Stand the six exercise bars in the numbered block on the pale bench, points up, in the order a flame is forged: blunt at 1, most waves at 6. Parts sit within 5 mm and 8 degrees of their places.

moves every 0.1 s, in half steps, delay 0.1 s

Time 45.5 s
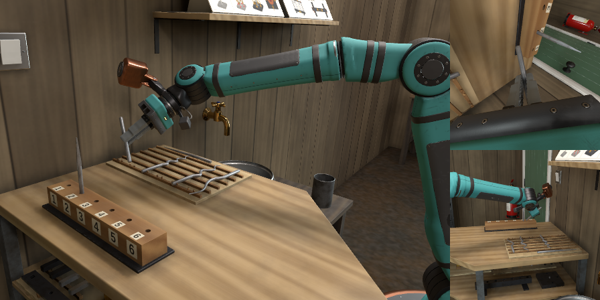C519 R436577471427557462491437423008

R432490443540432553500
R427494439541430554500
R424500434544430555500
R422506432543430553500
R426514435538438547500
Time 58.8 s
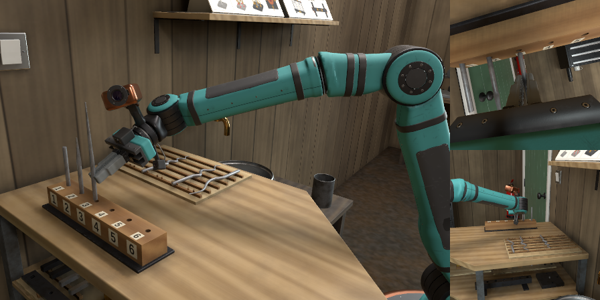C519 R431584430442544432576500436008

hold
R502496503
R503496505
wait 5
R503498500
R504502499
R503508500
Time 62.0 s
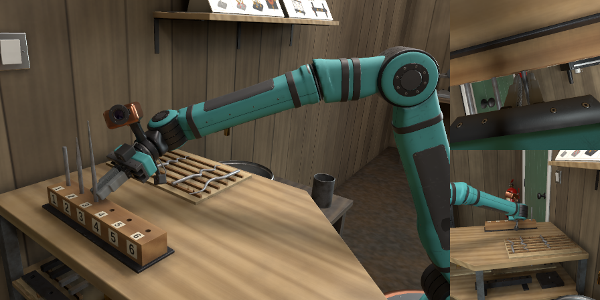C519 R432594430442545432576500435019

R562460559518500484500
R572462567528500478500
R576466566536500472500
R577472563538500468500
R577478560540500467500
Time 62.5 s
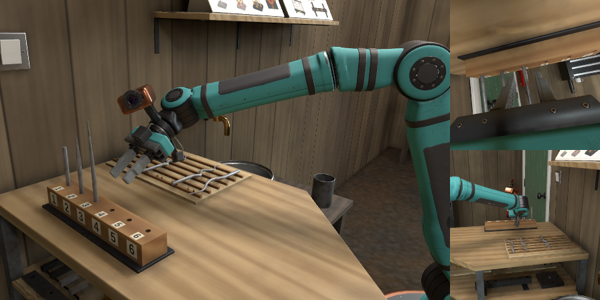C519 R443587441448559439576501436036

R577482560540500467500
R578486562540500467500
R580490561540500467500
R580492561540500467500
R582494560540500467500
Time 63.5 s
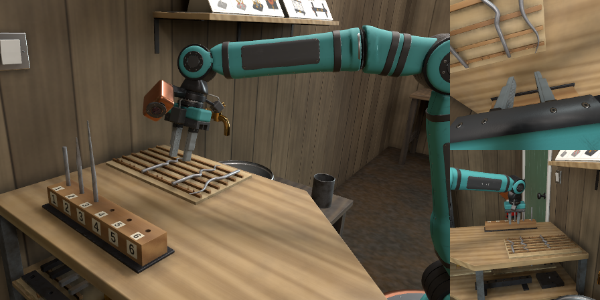C519 R475584465485597483577500436036

R582518560541500464500
R581522558541498464500
R581526558540498467500
R578532558540498467500
R574536555537500469500
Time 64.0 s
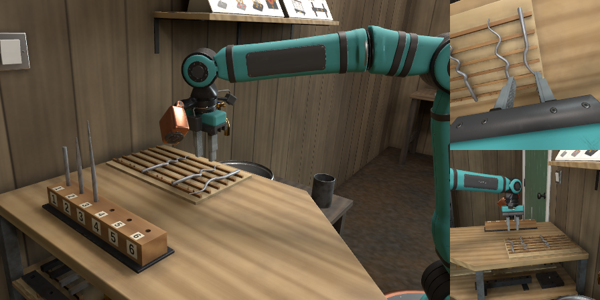C519 R490588478508599510577500436036

R565540550534500471500
R551540537525500477500
R539536527518500484500
R522524514510500490500
hold
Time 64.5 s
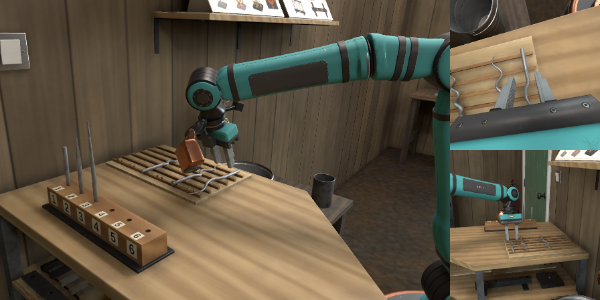C519 R502596487525592531577500436036

hold
R503500500
hold
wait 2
R503512500
R503526500500502500500
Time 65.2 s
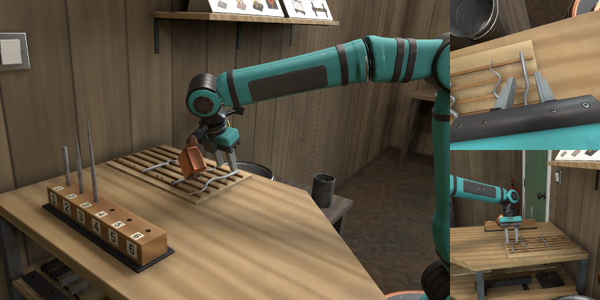C519 R504598488527591533577500436036

R503538500
R503540500
R503530500
R503520500
R502510499
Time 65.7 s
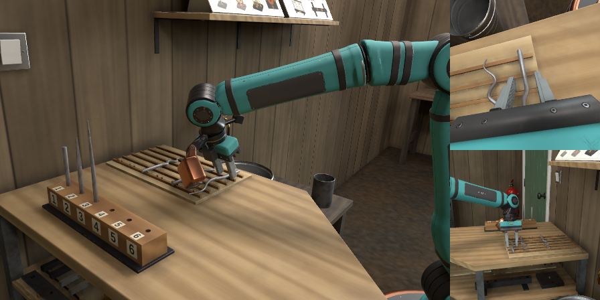C519 R504604488528590533577500436036

hold
hold
R503498500498500501464
hold
R501498502
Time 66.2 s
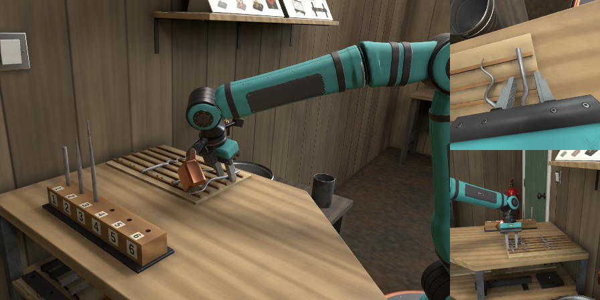C519 R504606488527591532577500436024

hold
hold
hold
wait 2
R499478496498500501500
R494458492493500505500
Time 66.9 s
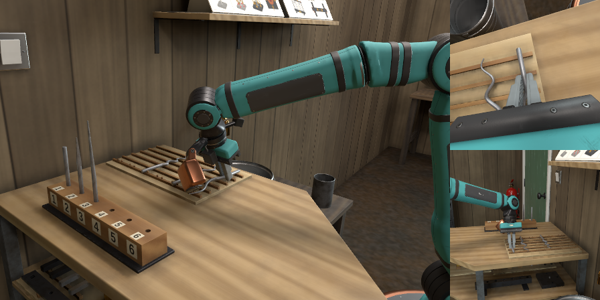C519 R504606488527591532576500436008

R482436478486500512500
R471426466478500521500
R458426451470500526500
R449432443463500531500
R444442439462500532500
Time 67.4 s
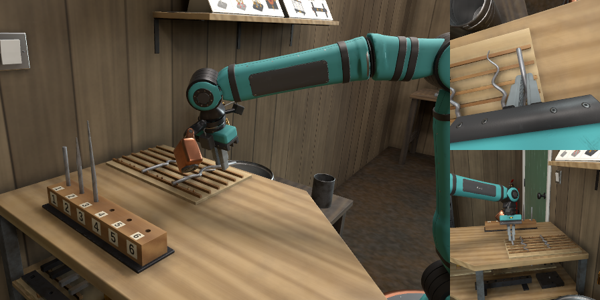C519 R500595483519596523577500436008

R439450435460500533500
R440456432460500533500
R437460429458500535500
R435464429459500536500
R433466427459500536500
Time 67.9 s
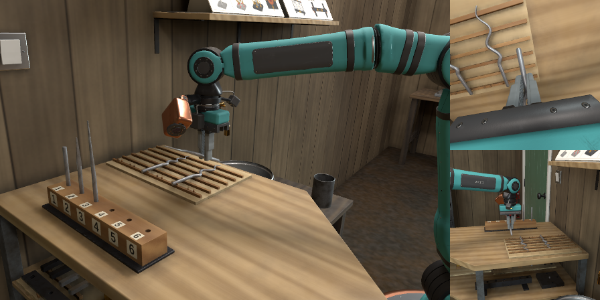C519 R488586470497600496577500436008

R432468425459500536500
R431472424458500535500
R431474424458500535500
R430478422458500535500
R429482421458500535500
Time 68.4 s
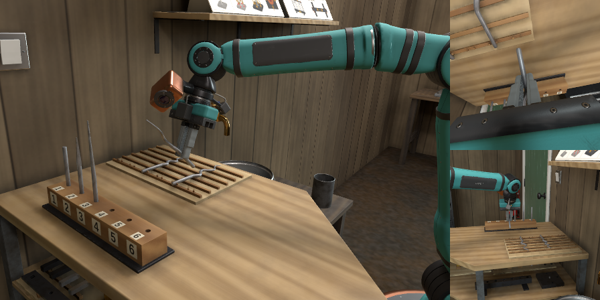C519 R474580455474592469577500436008

R428484419458500535500
R428490419458502535500
R428492419459502536500
R426500417459502536500
R425504416461500535500
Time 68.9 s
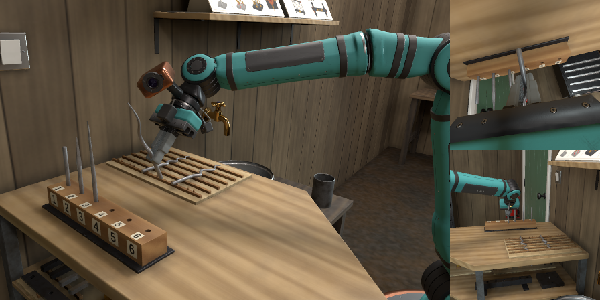C519 R459577439455571446577500436008

R428514419463500531500
R434522424469500525500
R448524441477500519500
R462522453485500513500
R479514473491500509500
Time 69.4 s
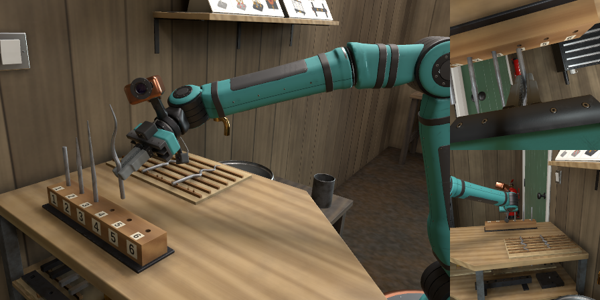C519 R445580423443547432577500436008

hold
hold
hold
R503498500
hold
hold
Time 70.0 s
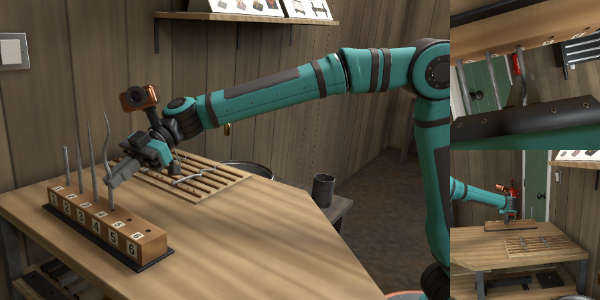C519 R442582420442542431577500436008

hold
R501498502
R501502502
R501508502
R503516500
R503524500
R501532502
R501536502
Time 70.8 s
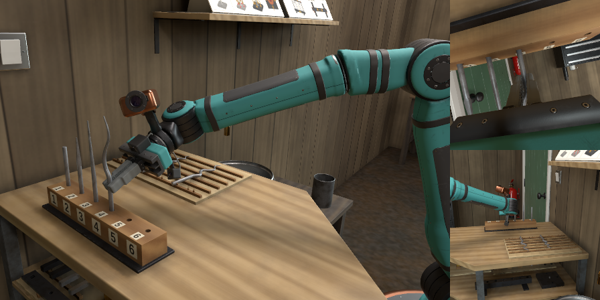C519 R442585420442542431577500436008

R501534502
R501526502
R501516502
hold
hold
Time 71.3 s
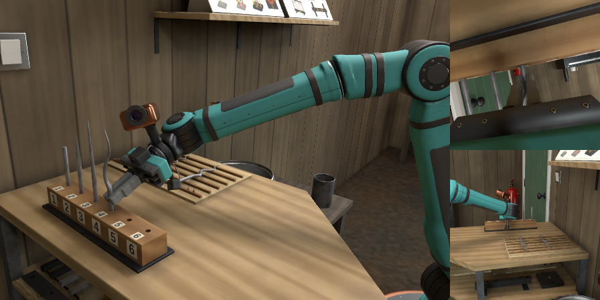C519 R442592420442542430577500436008

hold
R503498500500500500510
R503498500500500500505
hold
hold
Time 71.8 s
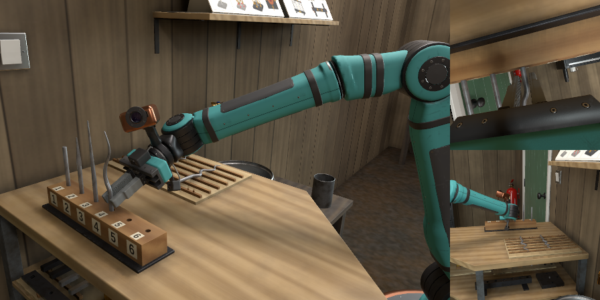C519 R442592420442542430577500436017

hold
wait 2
R513488515499504498523
R525478531494510495500
R541466554486524483500
R551460569475538471500
